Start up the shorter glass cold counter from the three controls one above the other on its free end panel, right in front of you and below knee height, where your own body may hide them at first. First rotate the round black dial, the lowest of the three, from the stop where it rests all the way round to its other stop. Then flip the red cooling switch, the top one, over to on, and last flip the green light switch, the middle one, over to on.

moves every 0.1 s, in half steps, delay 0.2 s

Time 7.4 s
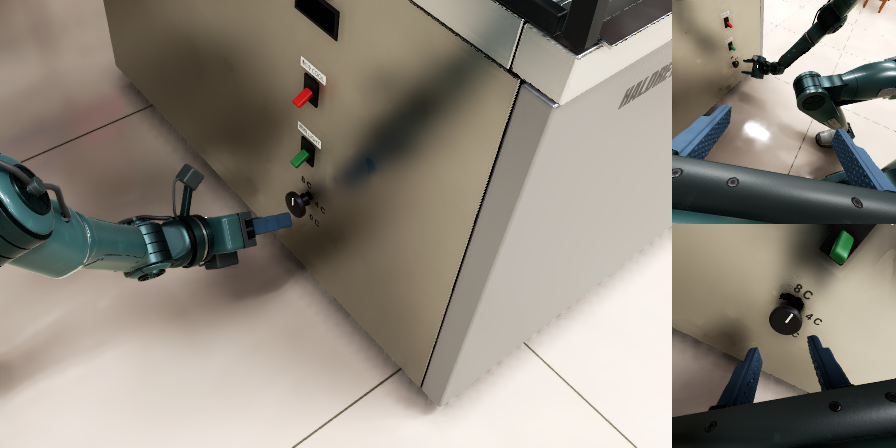C550 R492710426572538558565435461051e434627355 L339611449575551458449505414110e256621423

R520490527466482470500
R526492532459480465500
R526496530459480465500
R522500524459478465500
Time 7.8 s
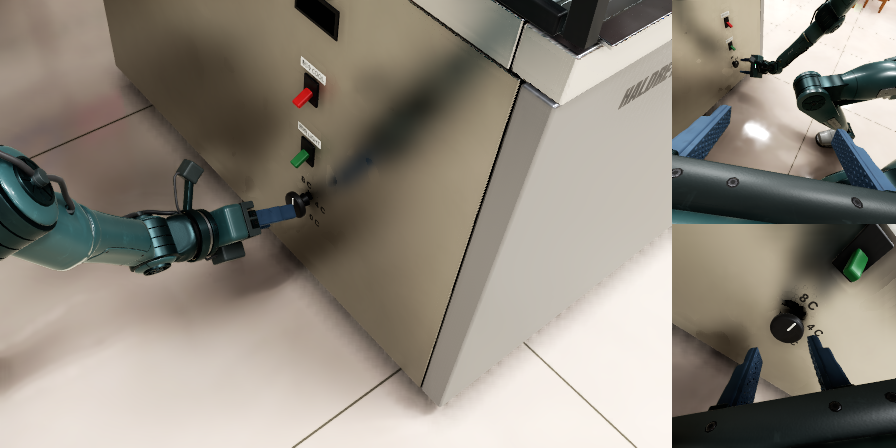C550 R494709429572538558560424475051e434627358 L339611449575551458449505414110e256621423

R515506517462480469500
R509506507477488482500
R502502502
hold
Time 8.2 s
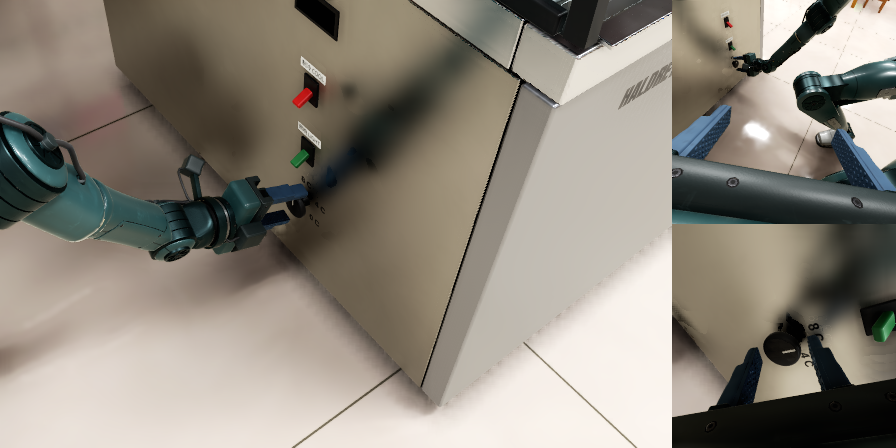C550 R499709434573536558538408509051e434627369 L339612449575551458449505414110e256621423

hold
R502502502
R502502506500500498500
R502502506
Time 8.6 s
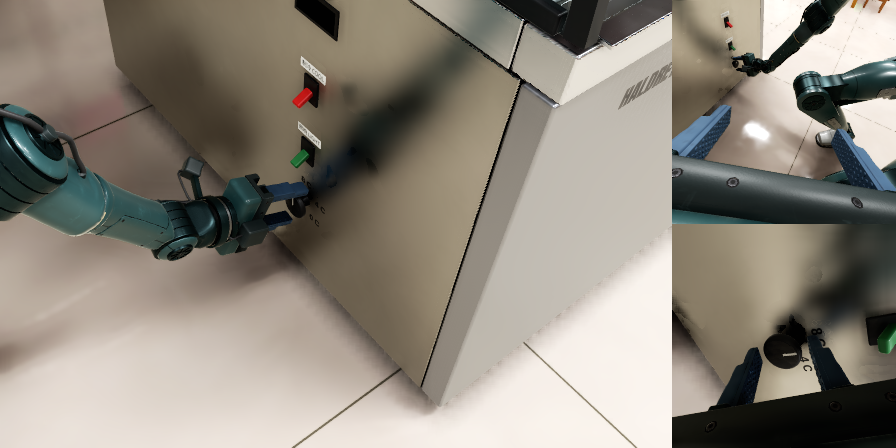C550 R499709435573536558536407513051e434627370 L339612449575551458449505414110e256621423

hold
hold
hold
R500500500500500500485
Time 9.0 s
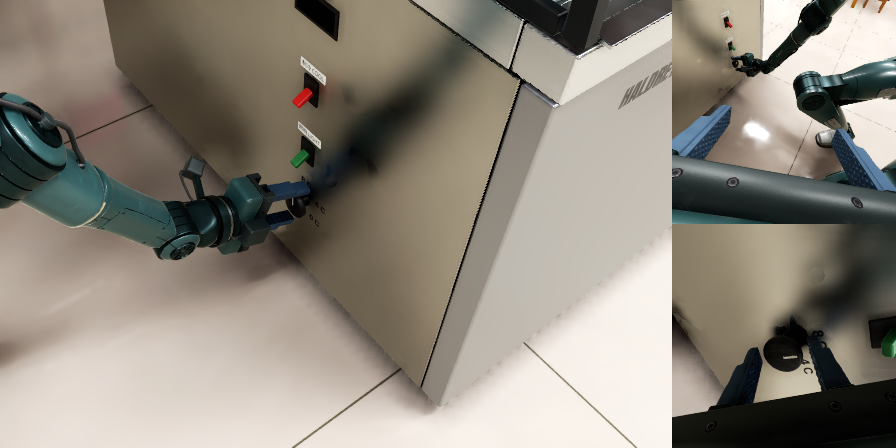C550 R500709436573536558535407513051e432627374 L339612449575551458449505414110e256621423

hold
hold
hold
R500498500511506507500
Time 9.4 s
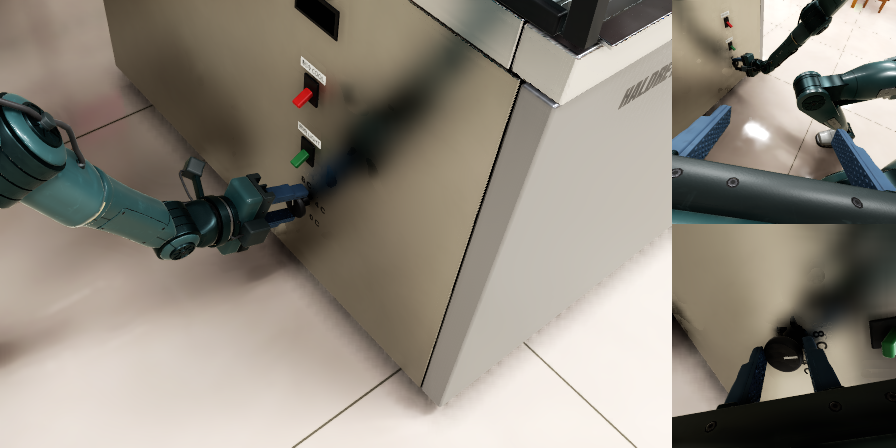C550 R500710436573536558535407513039e432627374 L339612449575551458449505414110e256621423

R500498500528514522500
R500498500547522535500
R500498500561530546500
R500498500568534553500
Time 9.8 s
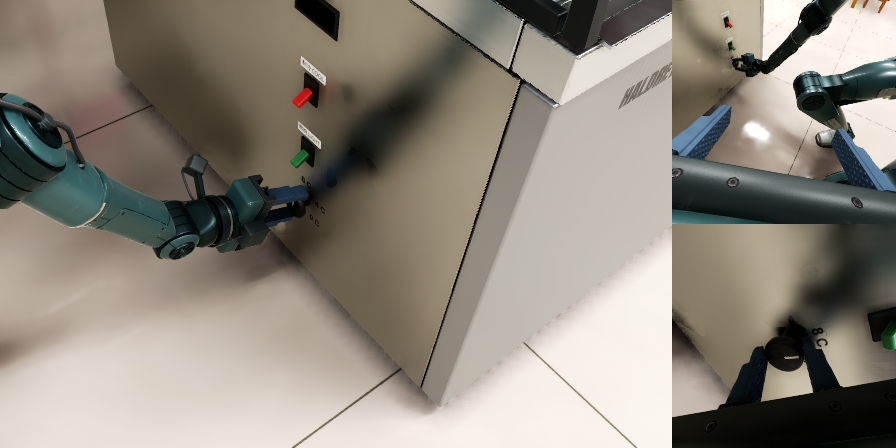C550 R500710436573536558543410503039e433627373 L339612449575551458449505414110e256621423

R498500500572536555500
R498500500572538555500
R498500500572540555500
R496500500572540557500
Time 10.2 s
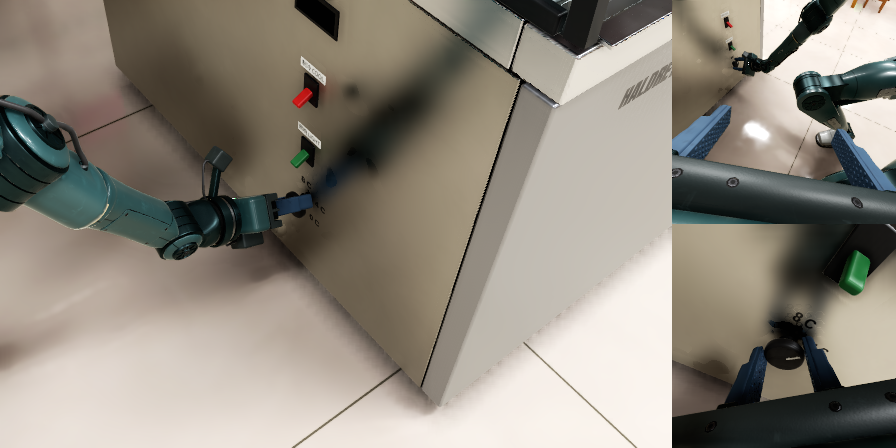C550 R500709436572537559568444452041e433626373 L339612449575551458449505414110e256621423

R496502500572538557500
R496502502572538557500
R496502502570538559500
R496502504570538559500
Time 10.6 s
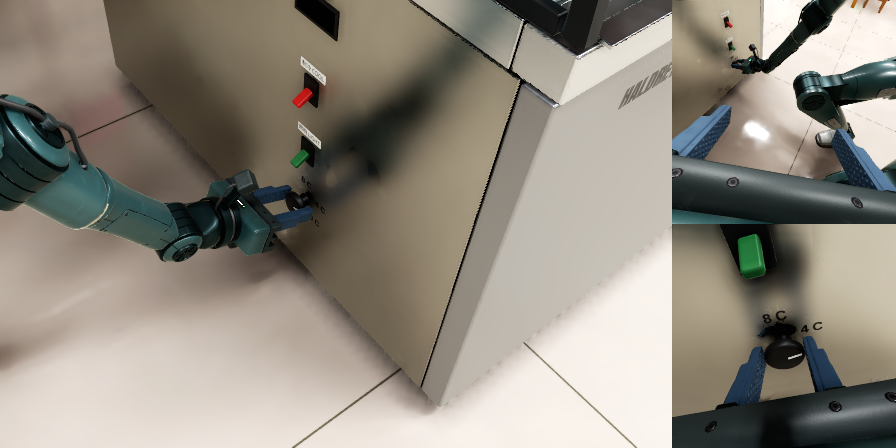C550 R500709435572535559560509421042e433626373 L339612449575551458449505414110e256621423

R496502504570536557500
R496502506568534555500
R496502506562530552500
R496500506549524541500
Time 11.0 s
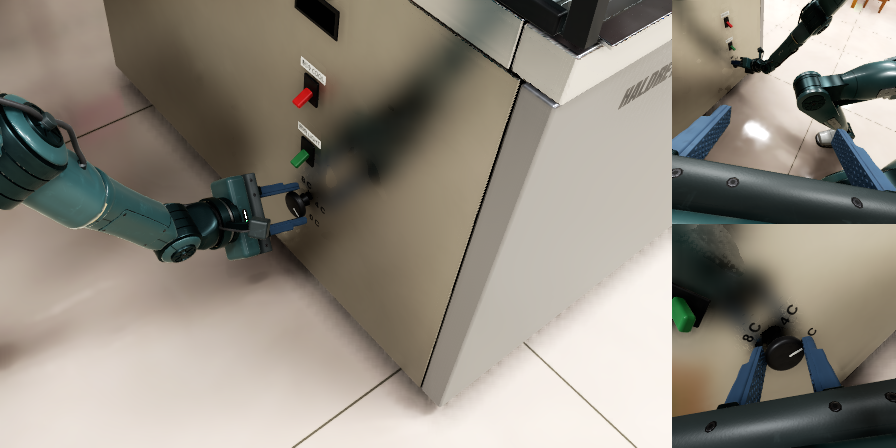C550 R500709435573535558521570431040e433626373 L339612449575551458449505414110e256621423

R494500506536518529500
R495500508525510518500
R496498506
hold
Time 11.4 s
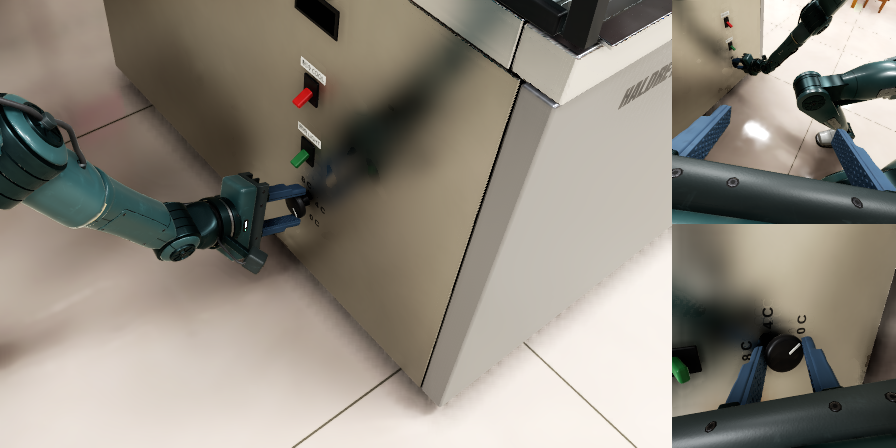C550 R500710435574536557485591462039e433626373 L339612449575551458449505414110e256621423

hold
R498498504508502505500
R498498504513506511500
R498498504511504507500
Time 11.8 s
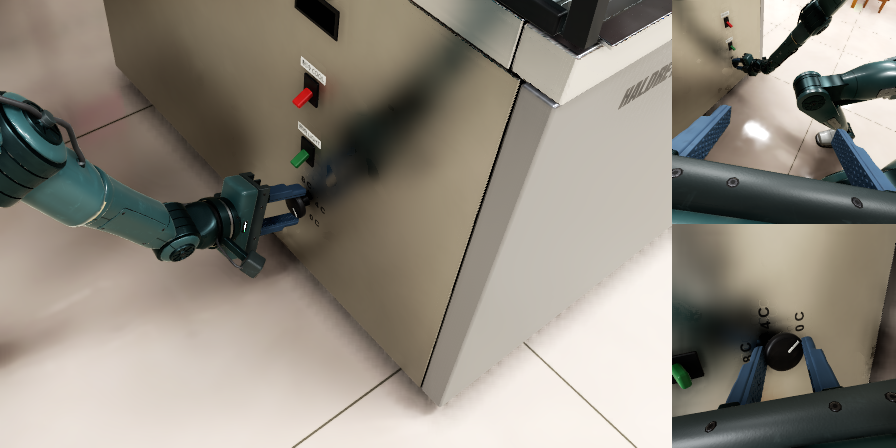C550 R500710435573536558482592466039e432626374 L339612449575551458449505414110e256621423

R498498504506500502507
hold
hold
hold
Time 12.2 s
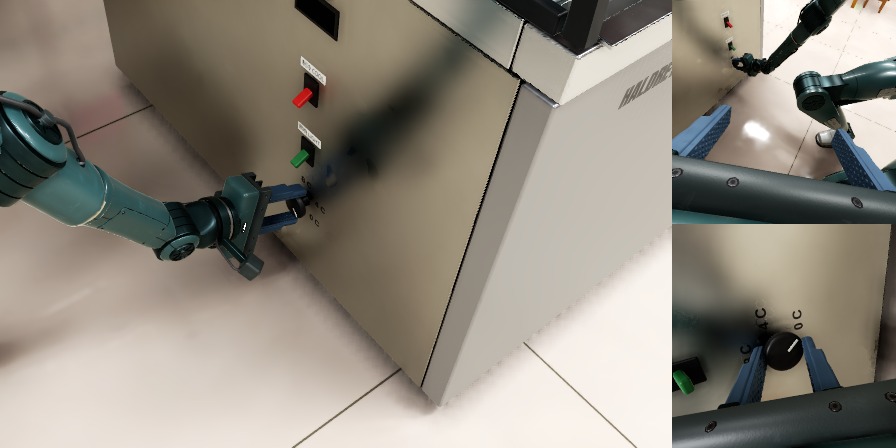C550 R500710435573536558477593472039e432626374 L339612449575551458449505414110e256621423

hold
R500500500500500500500
hold
hold
hold
R500500500500500500514
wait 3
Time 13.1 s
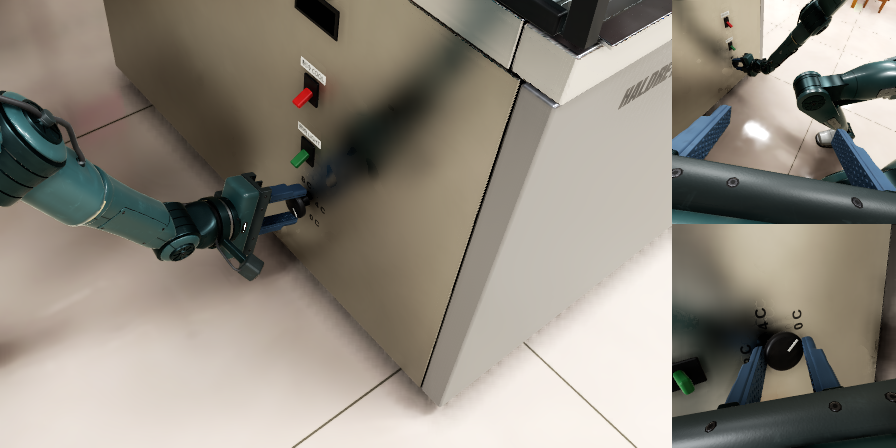C550 R500710435573536558477593472044e432626374 L339612449575551458449505414110e256621423

R496500498
R490496495
R483490487
R472484478
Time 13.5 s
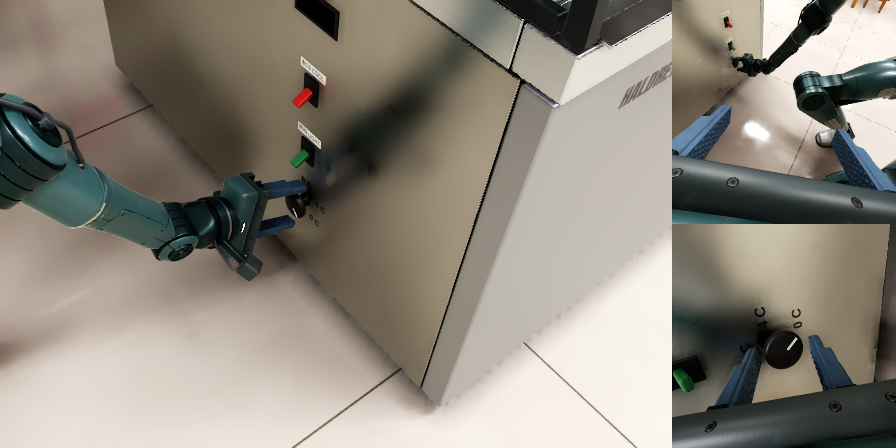C550 R499710435573536558477593472053e432627373 L339612449575551458449505414110e256621423

R472484478
R485490487
R496498498502498500500
hold
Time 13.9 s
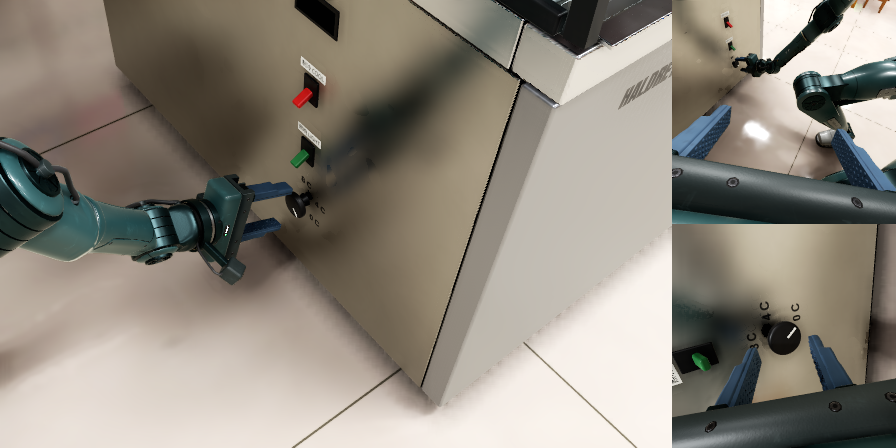C550 R494707431573536558477593472053e435627359 L339612449575551458449505414110e256621423

hold
R498480498504500500460
R498456496506502498460
R500432494508502497460
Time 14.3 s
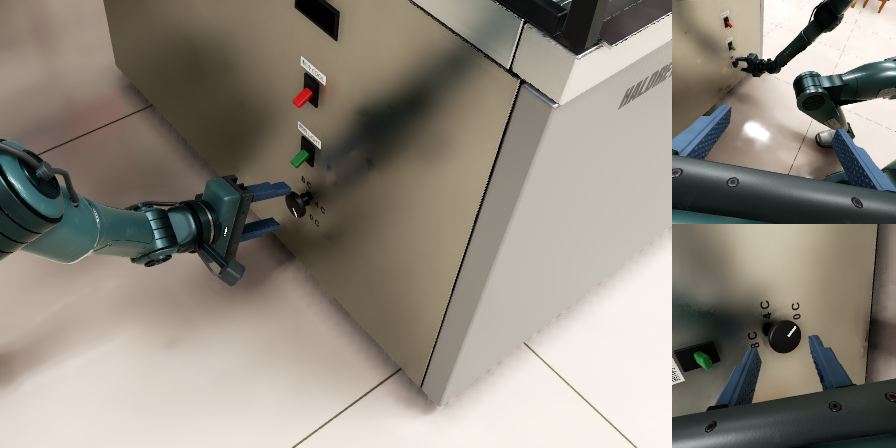C550 R494706431573535559477593473053e435626358 L339612449575551458449505414110e256621423

R504414496508500497460
R510408503508500497466
R517410513508500497500
R526416520508500497500
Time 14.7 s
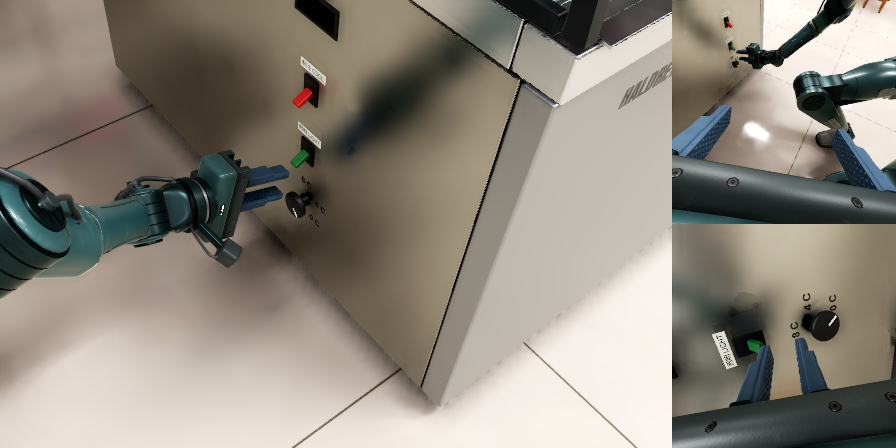C550 R494690430574531560478595478021e440622346 L339612449575551458449505414110e256621423

R528422524508500497500
R521436518
R513448511
R504460504
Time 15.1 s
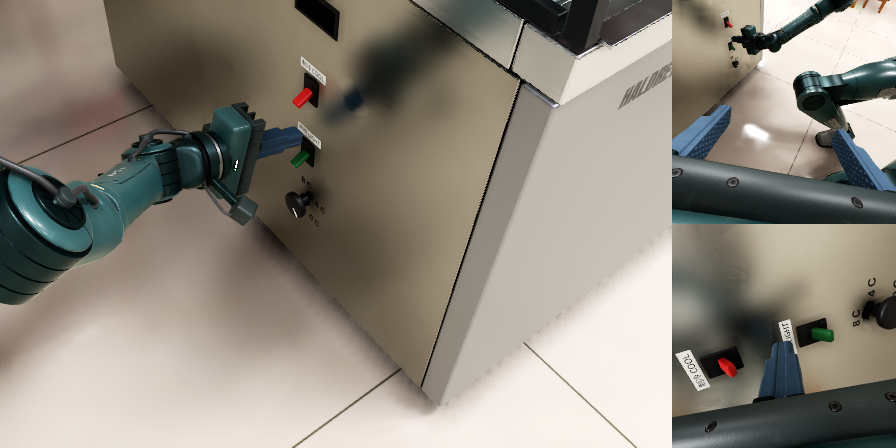C550 R499672434575526561480596483000e447615340 L339612449575551458449505414110e256621423

R500468500
R498474498
R496474496
R498470498
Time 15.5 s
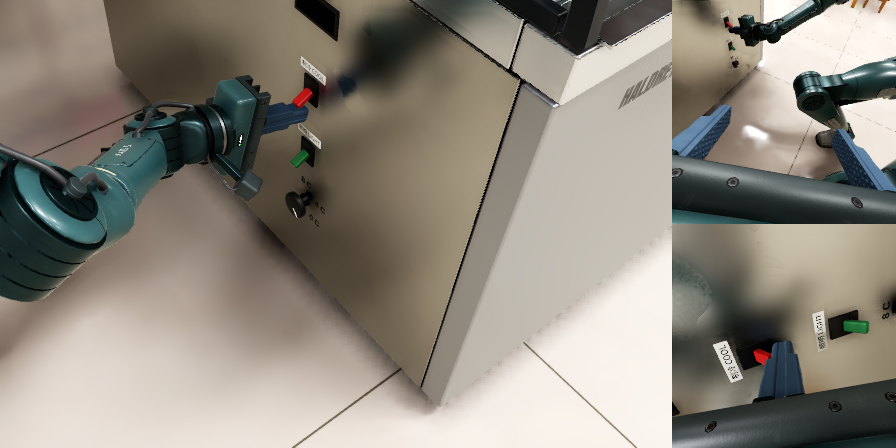C550 R500664435574527561480596483000e451610338 L339612449575551458449505414110e256621423

R500474500
R500486500
hold
hold
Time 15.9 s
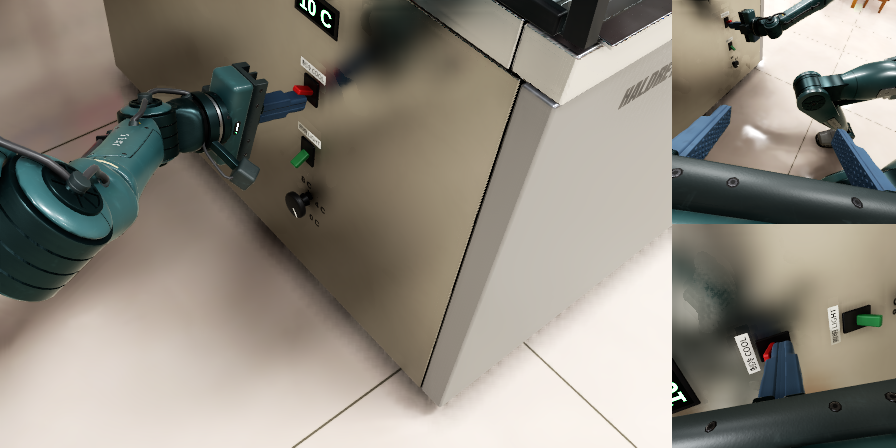C550 R499658434575526561480596483000e453606336 L339612449575551458449505414110e256621423

hold
R494518494
R487540489e484520503
R481566483e474532506
R478582480e465542509
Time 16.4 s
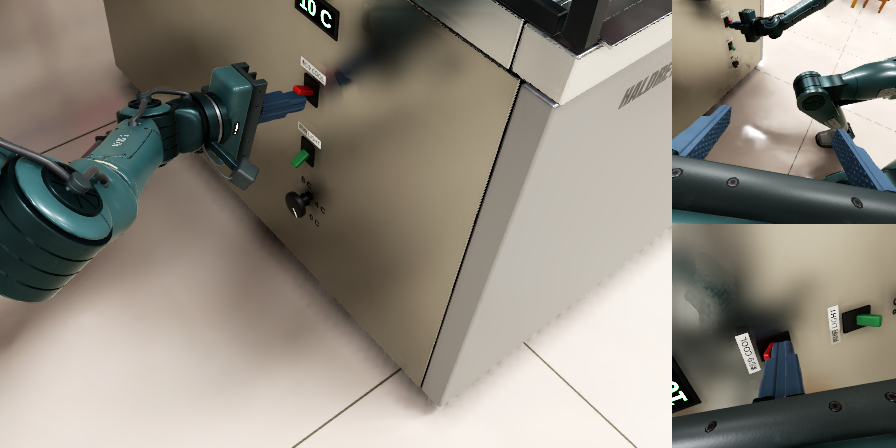C550 R499660434575526561480597483000e453607335 L339612449575551458449505414110e256621423

R479590482e461544517
R485586487
R491582493
R498578498
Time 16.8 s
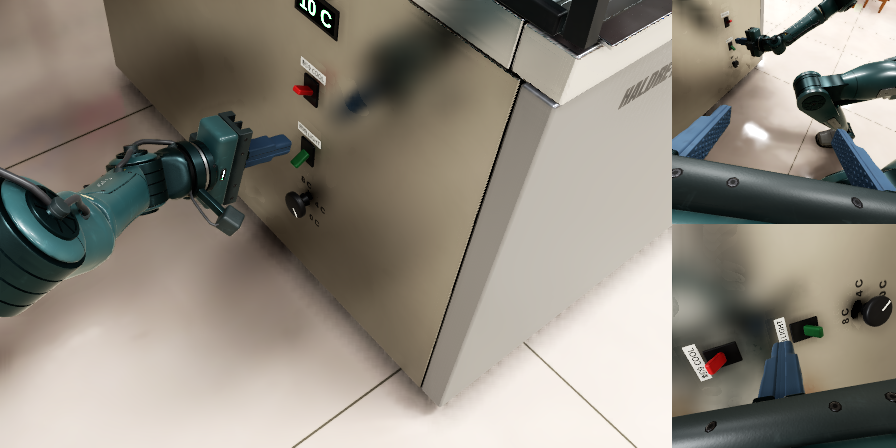C550 R495674430575526561480597483000e446615338 L339612449575551458449505414110e256621423

R513558511
R526536522
R532514524
R528500520
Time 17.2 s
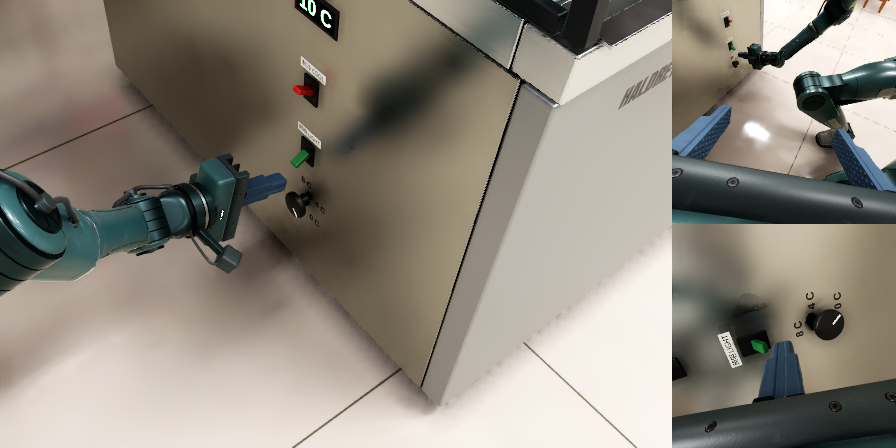C550 R495693430575526561480597484000e439623348 L339612449575551458449505414110e256621423

R515486513
R504474502500500500500
R498472496
R496474496
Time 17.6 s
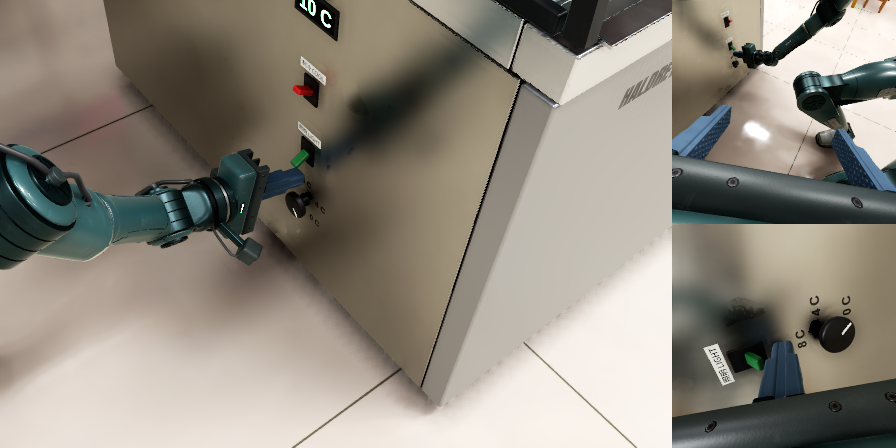C550 R500693434575526561480597483000e440623354 L339612449575551458449505414110e256621423

R498470498
R500470498
R498480496
R489494491
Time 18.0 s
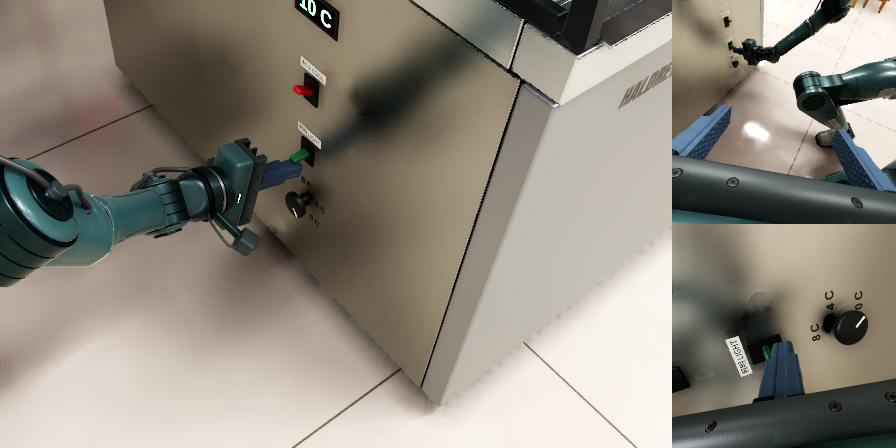C550 R499688434574526561480596483000e442621348 L339612449575551458449505414110e256621423

R479494484
R470494476
R479496482
hold
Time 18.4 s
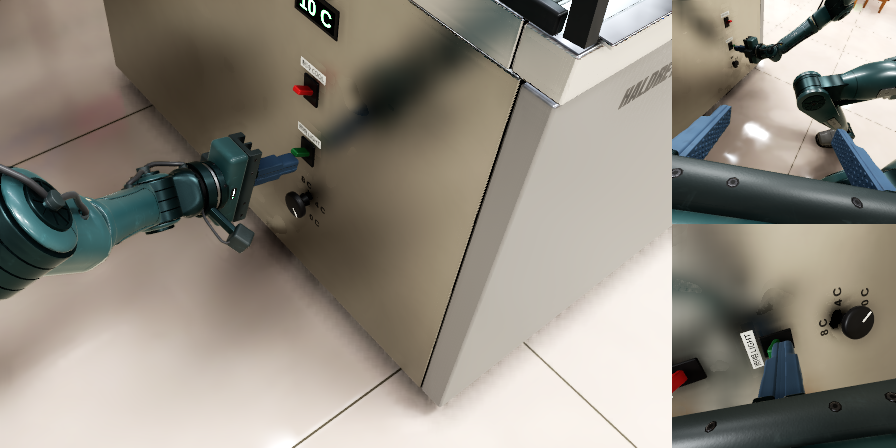C550 R497685431575526561480597484000e442620344 L339612449575551458449505414110e256621423

hold
hold
R487500491500500500540
R472500478500500500540
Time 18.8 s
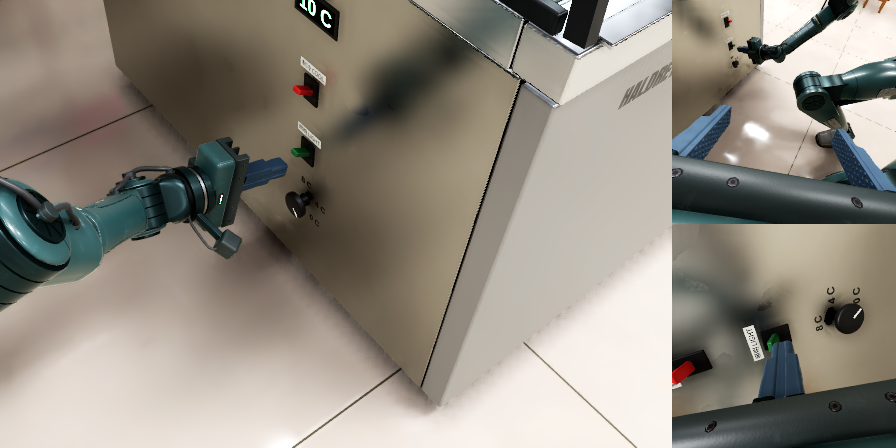C550 R494684429575526561480597484000e442619341 L339612449575551458449505414110e256621423

R462494469500500500540
R457484465500500500540
R457480463500500500540
R457480465500500500540
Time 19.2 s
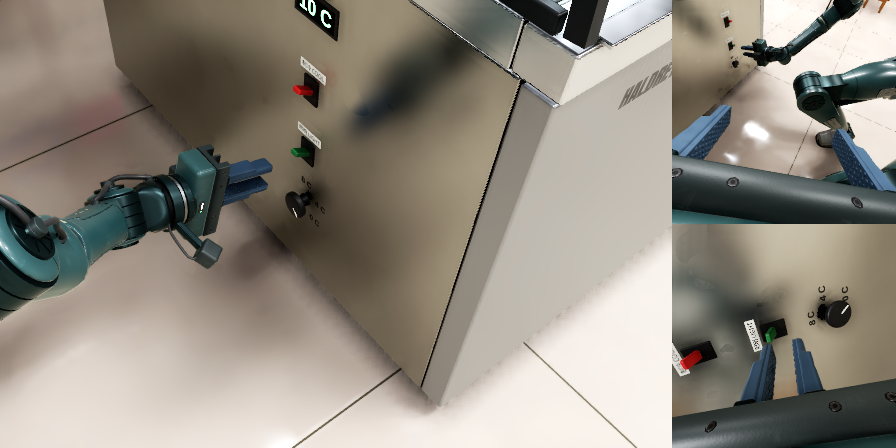C550 R489684425575526561480597483020e441618336 L339612449575551458449505414110e256621423

R464484473500500500540
R476488480500500500540
R489494489502500498540
R496498498502500498540
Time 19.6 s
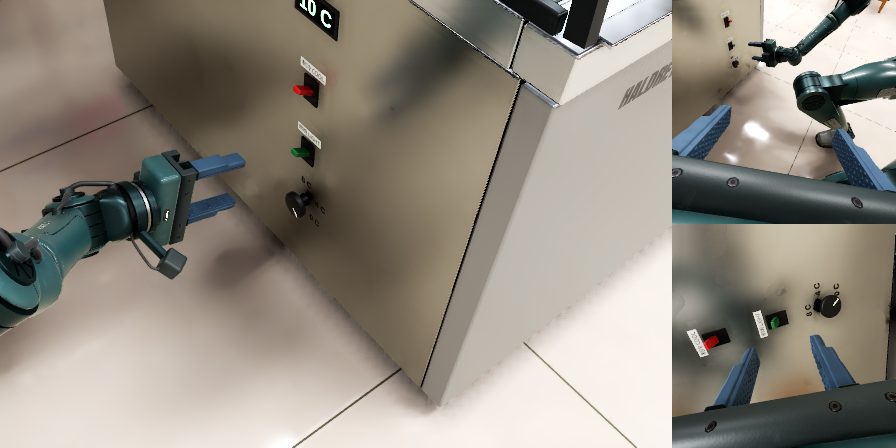C550 R479679417574527561479596483061e440615328 L339612449575551458449505414110e256621423

R498500502500500500536
hold
hold
hold
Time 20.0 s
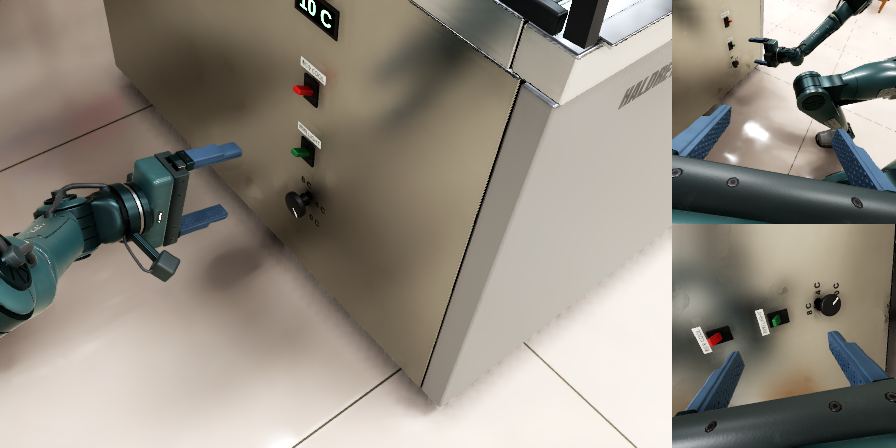C550 R478679416575526561480597484097e440614326 L339612449575551458449505414110e256621423

hold
hold
hold
hold
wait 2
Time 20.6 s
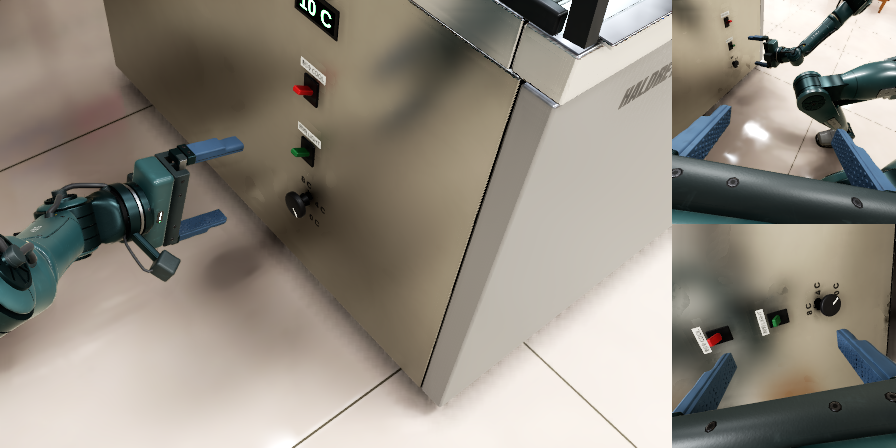C550 R478679416575526561480597484110e440614326 L339612449575551458449505414110e256621423

hold
hold
hold
hold
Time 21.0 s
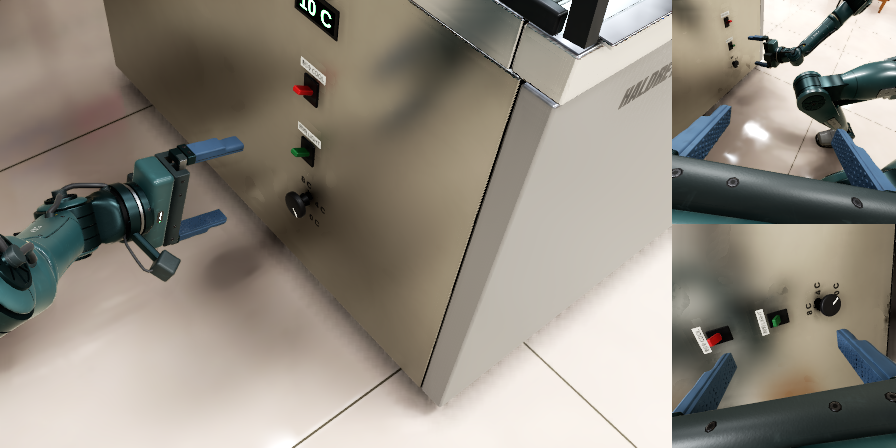C550 R478679416575526561480597484110e440614326 L339612449575551458449505414110e256621423

hold
hold
hold
hold
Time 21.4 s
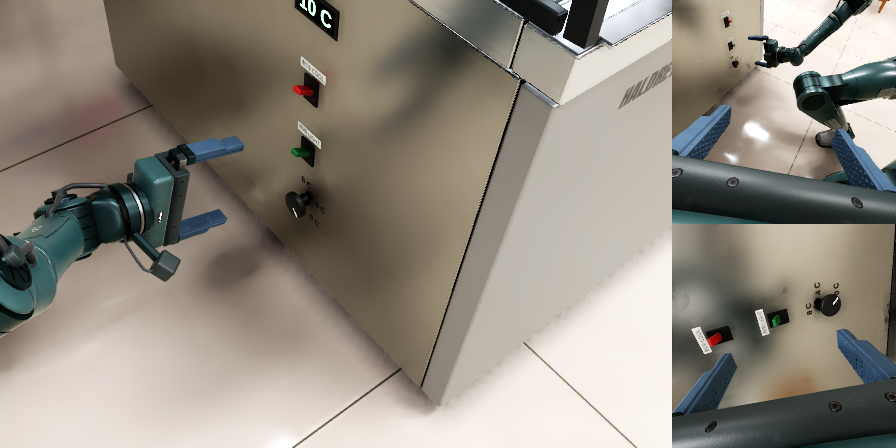C550 R478679416575526561480597484110e440614326 L339612449575551458449505414110e256621423

done
